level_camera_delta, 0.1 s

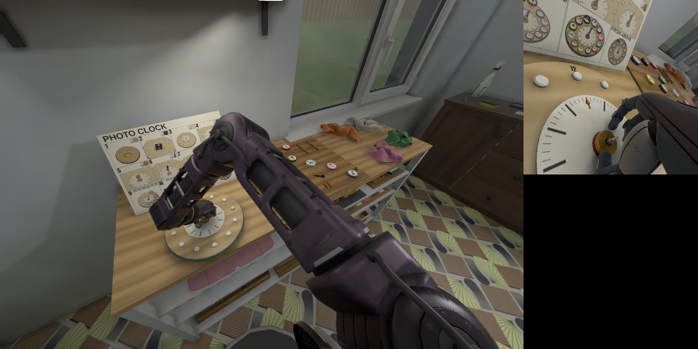R -195 524 347, 2 100 4, 41 -4 91, 17, tips 12 18 91, 18 58 92, 5 38 53, -8 34 48, -18 35 43. Base. Camera 558, 0 67 74, 100 0 0

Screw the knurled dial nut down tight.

R499501500499446501504t500498499i500503500m500500501r499501500l500500500 B500500500
